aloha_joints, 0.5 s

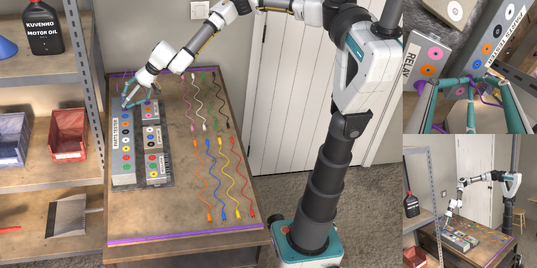R joints 76 51 -105 86 48 -42 60, 760 -351 89, 57 -2 -82, 82 0 57, 8, tips 0 -8 197, 9 8 199, -9 8 198. Torso joints 540. Base. Camera 682 1005 1229, -12 -71 -70, -99 15 2
[1.328, 0.885, -1.827, 1.503, 0.845, -0.729, 1.042, 0.05, 0.000, -0.008, 0.197, 0.009, 0.008, 0.199, -0.009, 0.008, 0.198, 0.540, 0.000, 0.000, 0.000]

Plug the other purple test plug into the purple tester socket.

[1.322, 0.879, -1.829, 1.489, 0.857, -0.725, 1.030, 0.12, 0.000, 0.002, 0.193, -0.024, -0.006, 0.182, 0.023, -0.006, 0.183, 0.539, 0.000, 0.000, 0.000]
